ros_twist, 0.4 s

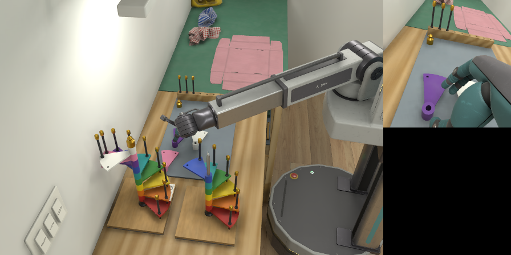R 693 308 903, 42 -8 -91, -18 -98 0, 48, tips 15 16 122, 24 79 123, 6 79 123, -8 31 78, -18 32 70. Base. Camera 290 1380 1966, 23 -71 -67, -96 -27 -4

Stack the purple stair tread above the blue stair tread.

twist: {linear: {x: 0.008, y: -0.001, z: -0.021}, angular: {x: 0.00, y: 0.00, z: 0.00}}
gripper: {position: 0.047}
thumb: {thumb_x: 0.000, thumb_y: 0.002, thumb_z: 0.000}
index: {index_x: 0.000, index_y: -0.004, index_z: 0.000}
middle: {middle_x: 0.000, middle_y: -0.005, middle_z: 0.000}
ring: {ring_x: 0.000, ring_y: 0.000, ring_z: 0.000}
little: {little_x: 0.000, little_y: 0.000, little_z: 0.000}
cmd_vel: {linear: {x: 0.000, y: 0.000}, angular: {z: 0.000}}
